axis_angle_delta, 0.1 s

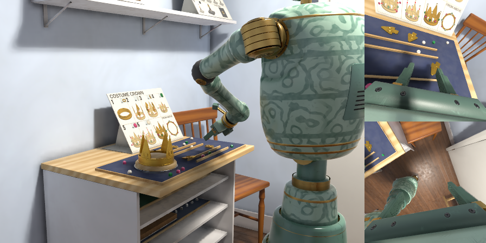R 351 -448 370, 0 0 -100, 0 -100 0, 110. L 529 -52 84, 79 -1 -61, 10 -98 15, 56. Base. Camera -663 1196 438, 73 -66 -17, -67 -74 0

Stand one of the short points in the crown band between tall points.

right position: 0.0 0.0 0.0
left position: 1.7 -1.4 -0.3; rotation: 0.69 0.00 -0.73 10.3
base: 0.0 0.0 0.0
